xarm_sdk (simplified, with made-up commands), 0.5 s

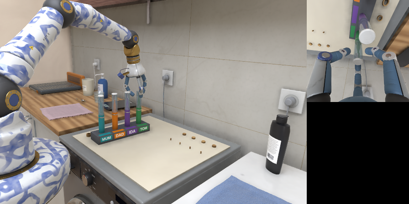R 649 186 195, 22 1 -98, 36 93 9, 41, tips 0 -29 146, 25 14 146, -24 14 146. Base. Camera -27 -634 441, 66 70 -26, 73 -68 3
arm.set_servo_cartesian([649.3, 186.3, 195.4, 174.5, 11.3, 157.5])
arm.set_gripper_position(245)
arm.move_thumb(0.0, -28.8, 146.1)
arm.move_index(25.1, 14.3, 146.2)
arm.move_middle(-23.8, 14.2, 145.7)
base.move(0.0, 0.0, 0.0)

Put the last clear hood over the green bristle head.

arm.set_servo_cartesian([649.1, 186.5, 215.3, 174.5, 11.3, 157.5])
arm.set_gripper_position(247)
arm.move_thumb(0.0, -28.8, 146.5)
arm.move_index(24.9, 14.1, 146.3)
arm.move_middle(-24.8, 14.2, 146.7)
base.move(0.1, 0.1, 0.0)
